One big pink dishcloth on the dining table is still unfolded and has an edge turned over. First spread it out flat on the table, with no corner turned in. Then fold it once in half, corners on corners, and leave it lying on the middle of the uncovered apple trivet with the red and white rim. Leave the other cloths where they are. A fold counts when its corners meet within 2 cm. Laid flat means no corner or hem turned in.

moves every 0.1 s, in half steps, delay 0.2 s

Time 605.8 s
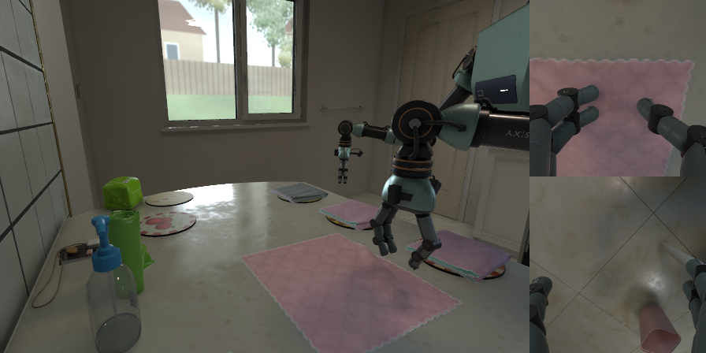C514 R594580573500600500470500404126t500425646i512574647m488574647e667528540 L558564364500600500542500409037t500528645i512474646m488474646e630512329

L412498562
L412498562
L414500561
L415502558499498502500
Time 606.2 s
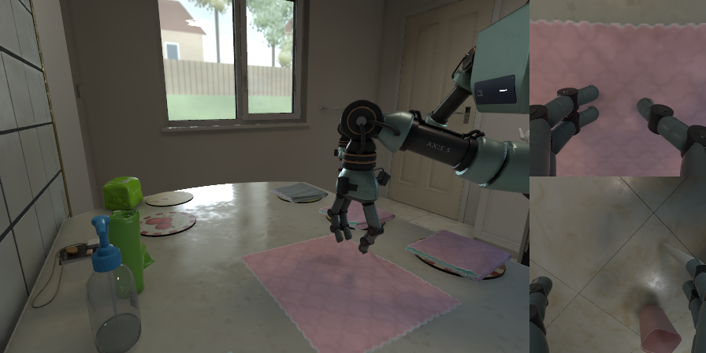C514 R594580573500600500470500404126t500425646i512574647m488574647e667528541 L538563379501600501542501409037t500528645i512474646m488474646e610525362

L427512549
L444520537
L470518519
L489506505
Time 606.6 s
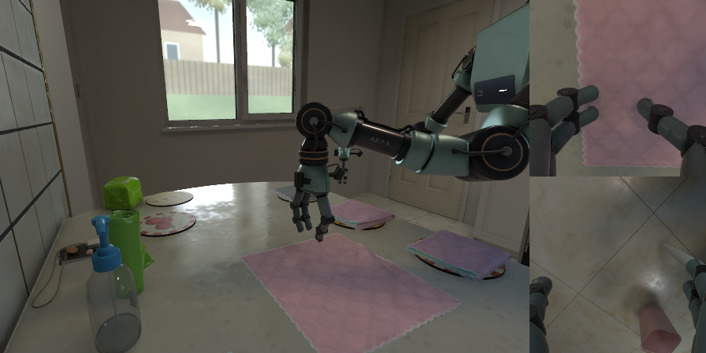C514 R594580573500600500470500404126t500425646i512574647m488574647e667528541 L521565391501600501543500410037t500528645i512474646m488474646e597519379

hold
hold
hold
hold
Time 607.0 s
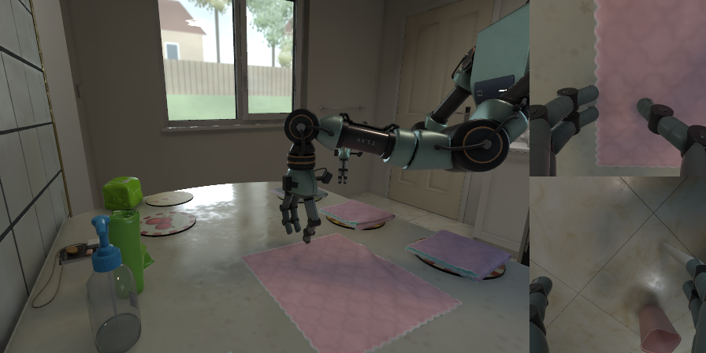C514 R594580573500600500470500404126t500425646i512574647m488574647e667528541 L518567393500600501543500410037t500528645i512474646m488474646e596518381

L501500498
L501500496
hold
hold
hold
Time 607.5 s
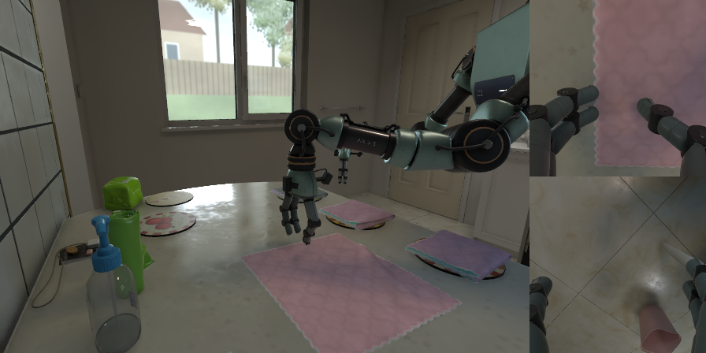C514 R594580573500600500470500404126t500425646i512574647m488574647e667528541 L518567392500600500543500410037t500528645i512474646m488474646e597518380

L502516499500502500500
L502532499
L504532501
L502518501
L502512499
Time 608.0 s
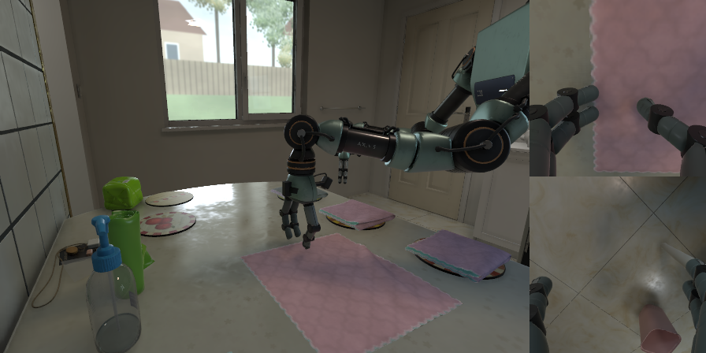C514 R594580573500600500470500404126t500425646i512574647m488574647e667528541 L518571392500600500542500409037t500528645i512474646m488474646e597519381

L502508499
hold
L504502499
Li500500501
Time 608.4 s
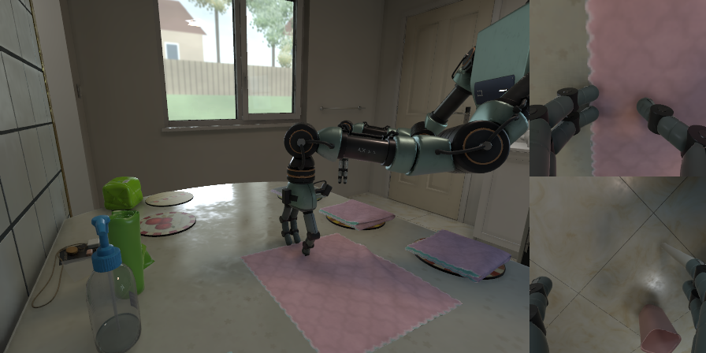C514 R594580573500600500470500404126t500425646i512574647m488574647e667528541 L518574393500600501542500409037t500527645i512474646m488474646e597519381

Lm500500501
Lt500499501
L505504496
L507506494
L508506491
L508506491m500501500
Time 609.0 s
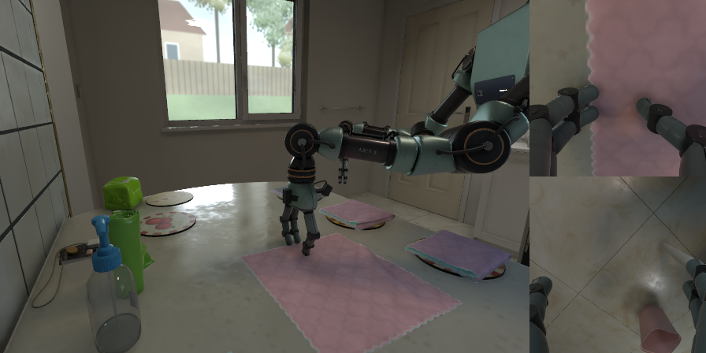C514 R594580573500600500470500404126t500425646i512574647m488574647e667528541 L518574392500600501542501409036t500526646i512474647m488474647e597519381

L508506491
L506504492t500502500
L505504490t500503500i500501500
L505504490502500499500
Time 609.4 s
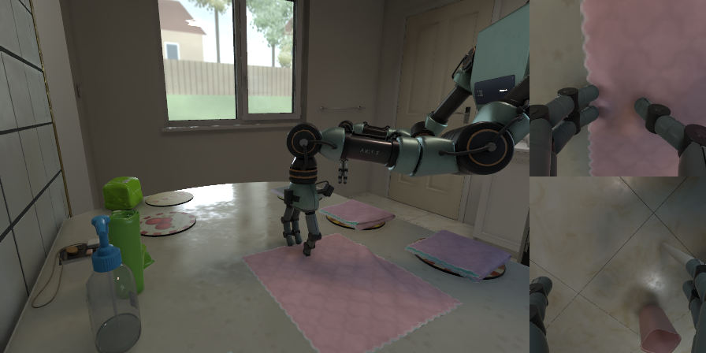C514 R594580573500600500470500405126t500425646i512574647m488574647e667528541 L519574391500600501542501409034t500525646i512474647m488474647e598519380

L507504489
L508504491t500502500
L506504492
L506504492
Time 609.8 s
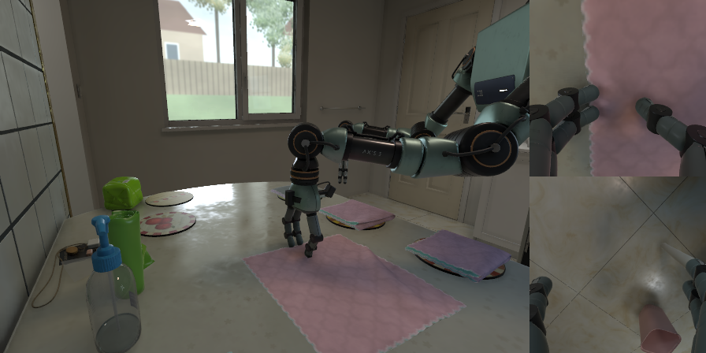C514 R594580573500600500470500404126t500425646i512574647m488574647e667528541 L519574390499600502542502409036t500527645i512474647m488474647e599520378

L506504492500500500500t500502501
L506504492m500501499
L506504492i500501499
hold
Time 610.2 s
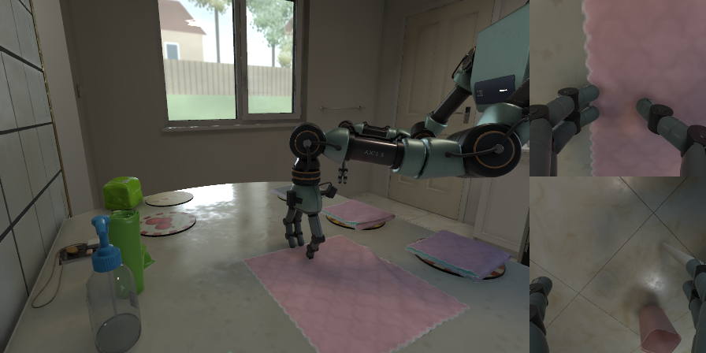C514 R594580573500600500470500404126t500425646i512574647m488574647e667528541 L520574389499600502542502409036t500527645i512474647m488474647e599520377

hold
Lt500503501m500499500
Li500499501
hold
Lt500504501
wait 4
Lt500504501i500499500
hold
hold
Lt500489501i500508501m500507502
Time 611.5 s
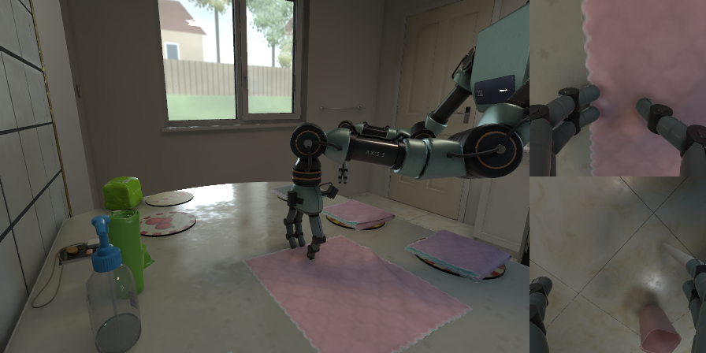C514 R594580573500600500470500404126t500425646i512574647m488574647e667528541 L520574389499600501542501409036t500527645i512474646m488474646e599520377

Lt500488500i500509500m500509501
Lt500487500i500510500m500510500
Lt500485498i500511498m500512498
Li500511498m500512498
Li500511498m500511498
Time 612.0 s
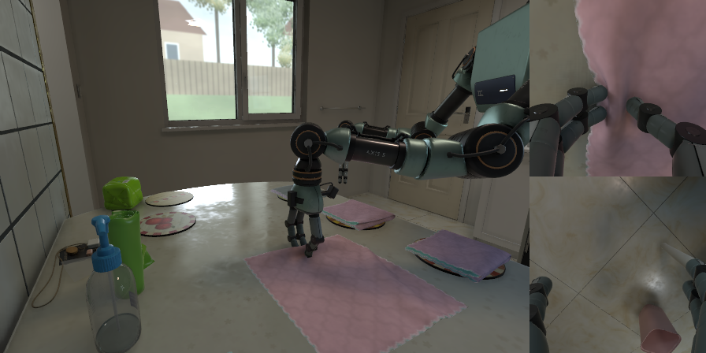C514 R594580573500600500470500404126t500425646i512574647m488574647e667528541 L520574388499600501542501409011t500513645i512485647m488484647e599520377

hold
hold
hold
L506490492514498506500
L509478483527498513500
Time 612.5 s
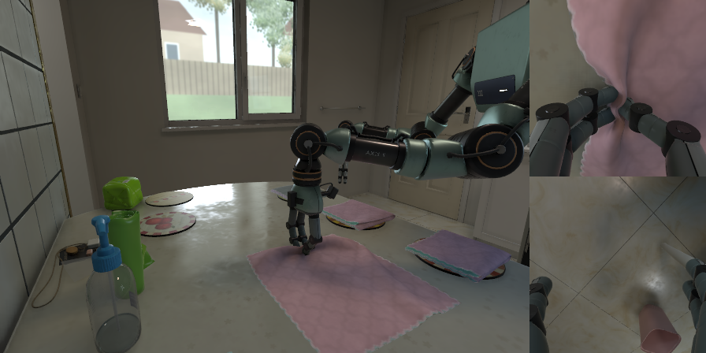C514 R594580573500600500470500404126t500425646i512574647m488574647e667528541 L520574388499600501542502409000t500508645i512492646m488492646e599520377

L514470475532500518500
L515470475534500517500
L515476475534500517500
L515482473534500517500
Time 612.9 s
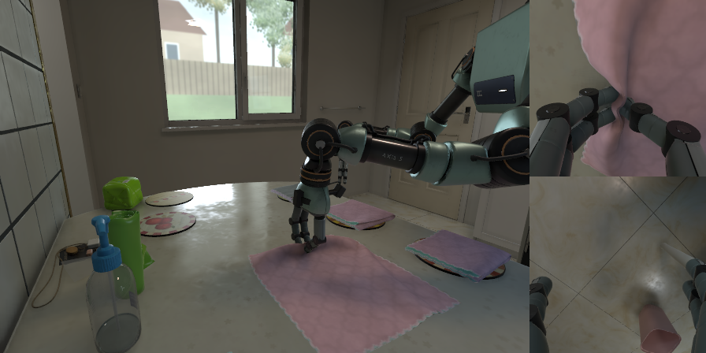C514 R594580573500600500470500404126t500425646i512574647m488574647e667528541 L522570386490598519541521412000t500508645i512493646m488492646e607522361

L518486470534500517500
L519488467534498515500
L521490465534500515500
L520494463534500517500
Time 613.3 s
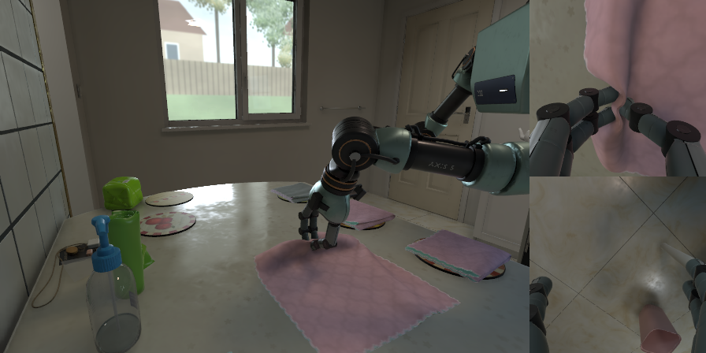C514 R594580573500600500470500405126t500425646i512574647m488574647e667528541 L525566380479588542537547420000t500508645i512492646m488492646e617518343

L523498458532500516500
L526500453529498514500
L527500450517498509500m500504498
L531502443507500504500
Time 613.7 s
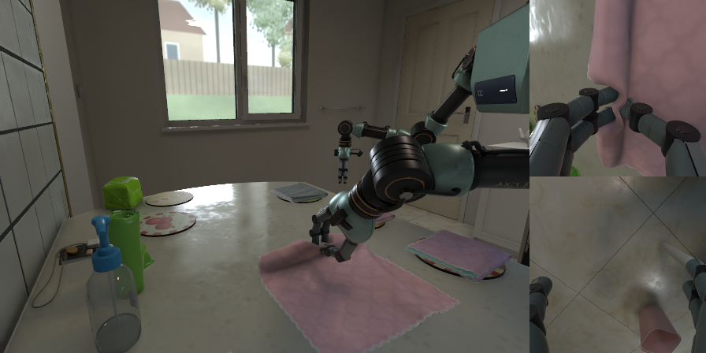C514 R594580573500600500470500404126t500425646i512574647m488574647e667528541 L529565372470574561531568433000t500508645i512492646m488492646e626510329

L533502442
L534504438
L534502440
L534502440
